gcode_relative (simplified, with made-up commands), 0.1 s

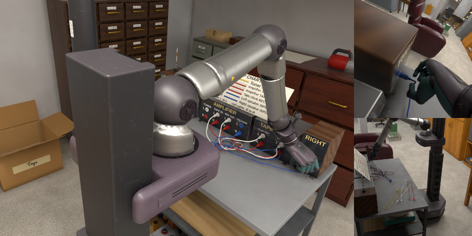R 658 -137 41, 29 0 -96, 0 -100 0, 9, tips 17 30 106, 18 64 108, 7 43 74, -10 40 66, -21 39 60. Base. Camera -344 -416 697, 63 62 -46, 72 -69 6

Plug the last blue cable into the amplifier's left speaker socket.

G91 G1 X-3.0 Y-0.3 Z5.5 A0.0 B0.0 C0.0 S12.0
M100 (thumb) 0.0 -2.1 0.1
M100 (index) 0.1 3.3 0.0
